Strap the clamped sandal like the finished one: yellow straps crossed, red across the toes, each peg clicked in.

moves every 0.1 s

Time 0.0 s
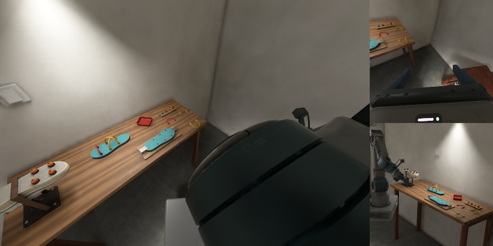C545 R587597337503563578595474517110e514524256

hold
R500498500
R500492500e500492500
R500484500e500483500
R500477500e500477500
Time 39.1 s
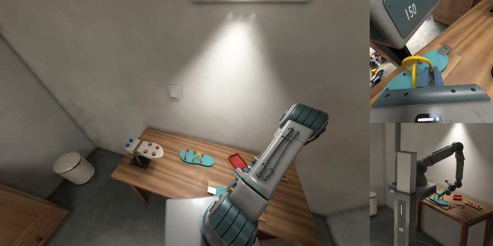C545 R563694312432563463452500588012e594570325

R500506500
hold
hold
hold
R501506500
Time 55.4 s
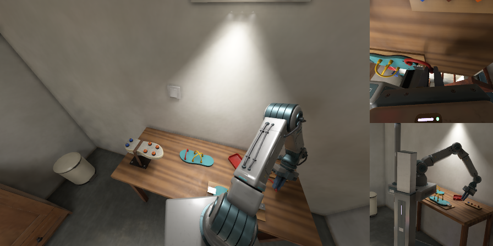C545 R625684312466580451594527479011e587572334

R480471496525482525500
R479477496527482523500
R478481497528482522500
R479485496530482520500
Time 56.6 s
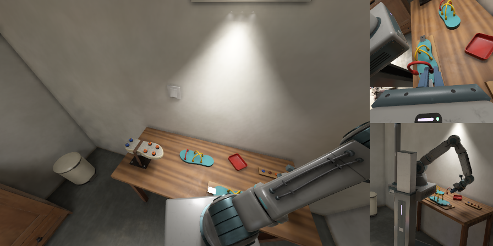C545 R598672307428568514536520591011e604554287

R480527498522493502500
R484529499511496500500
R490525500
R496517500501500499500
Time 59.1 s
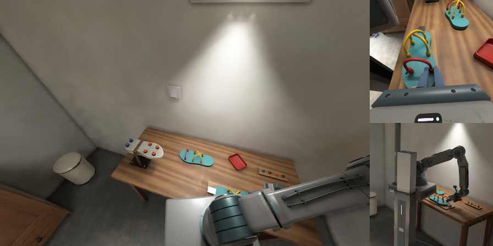C545 R592696307425562523529500596012e619575282

hold
hold
hold
R499504500
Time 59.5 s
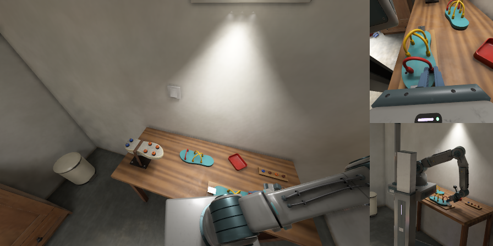C545 R592696307424561523529500596012e619576282

R498500500
R498499500
hold
hold
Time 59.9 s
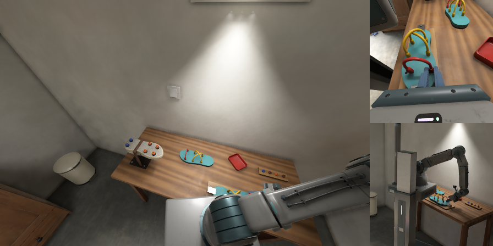C545 R592696307426564522529500596012e618574282

R498499500500500500516
hold
hold
hold
R504497499
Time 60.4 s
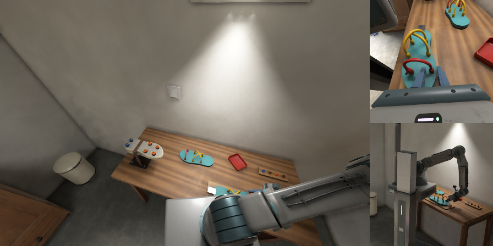C545 R591696307426564522529500596028e618574282

R511491497
R515486493
R513485488500500499500
R505486482499500498500
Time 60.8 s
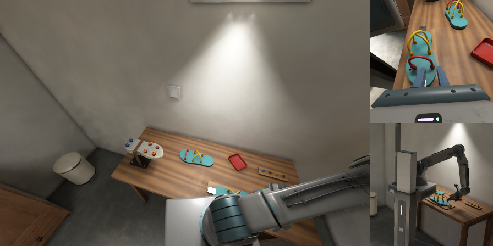C545 R596692304426564522529500596028e616570281

R497489477499500496500
R489494476499500496500e492485486
R485498477499500496500e493488487
R484504484499500497500e497495492
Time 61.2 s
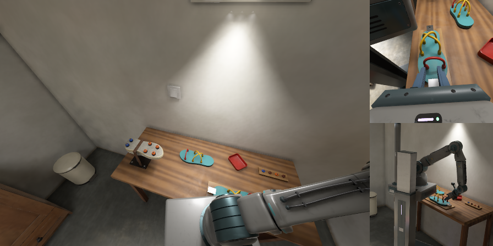C545 R593688295430568522529500596028e613564276

R484509494e502503498
R485512501e505508501
R488511503e505508502
R492508502e504506501
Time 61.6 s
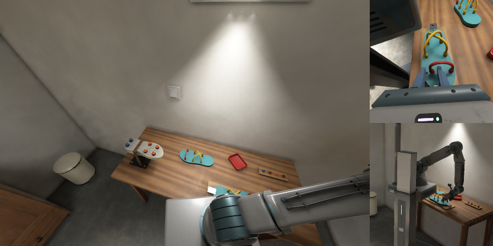C545 R587692294431569521529500596028e614566275

Re502503500
hold
hold
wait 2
R500500500500500500472
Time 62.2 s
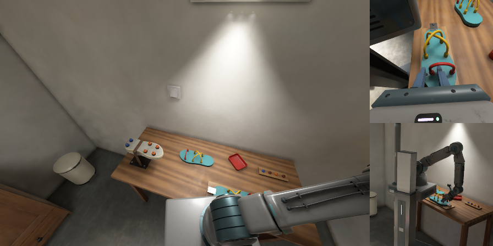C545 R586693294431569521529500596028e615566275

hold
hold
hold
R498497499
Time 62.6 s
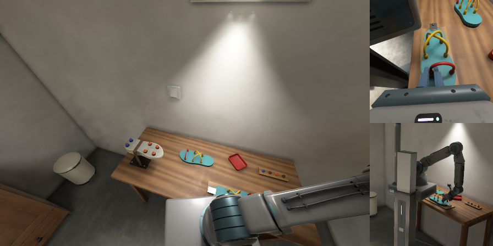C545 R586693294431569521529499596012e615566275

R496492496500500502500
R494488494500500503500
R493490493500500503500
R494494494500500503500
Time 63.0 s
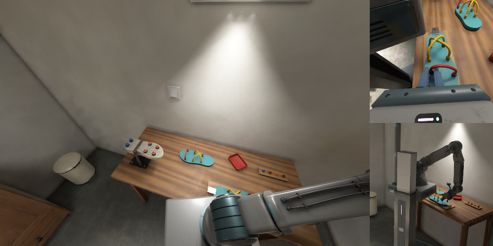C545 R584690292429567521529500596012e613564274

hold
hold
R500499500
hold
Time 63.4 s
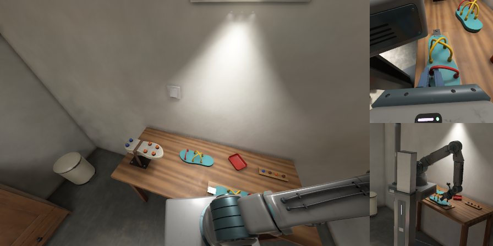C545 R583689291428566521529501596012e613564274

hold
R500500500501500500500
hold
hold
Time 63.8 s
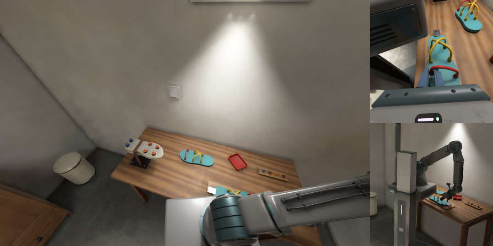C545 R583689291428566522529500596013e613564273

R503505498
R506510496
R504513497
R500512499
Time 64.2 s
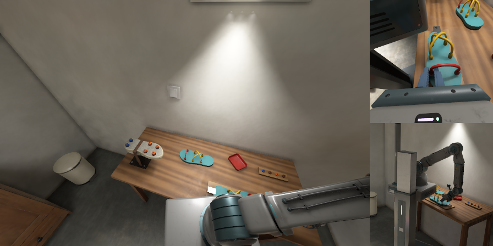C545 R585693290428566522529500596013e615567273

R498510500
R500507500
hold
hold
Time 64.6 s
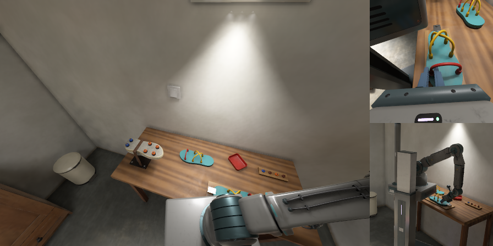C545 R585694290427565522529500596013e617570273

hold
R500508500
R500511500
R500513500
R500511500
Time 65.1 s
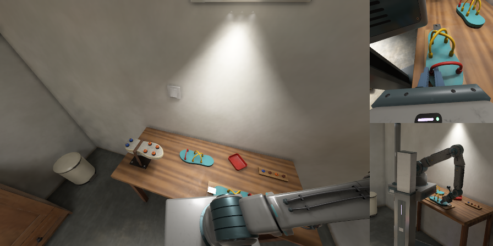C545 R585695290427564522529500596013e618571273

hold
R500511500
hold
hold
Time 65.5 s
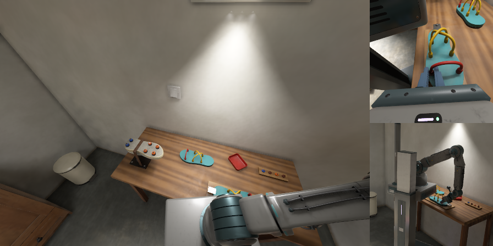C545 R585696290427564523529500596013e618572273

hold
R500504500
R500500500
hold
R500499500
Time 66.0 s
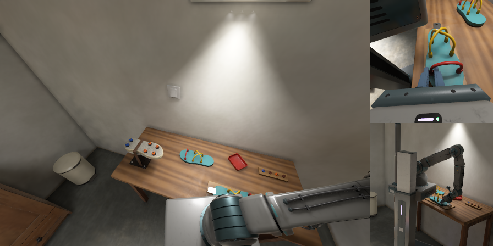C545 R585696290428566522529500596013e617571273

hold
hold
R500499500500500500516
hold
hold
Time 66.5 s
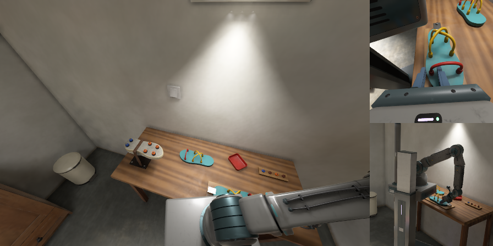C545 R585696290428566522529500596029e617571273

hold
R504497499
R510491497
R518482495
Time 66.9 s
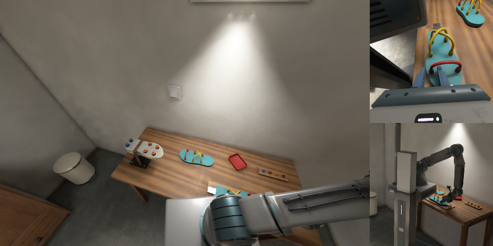C545 R586694290428566522529500596029e617569273

R524473493
R528467492
R528463492e484476493
R527463492
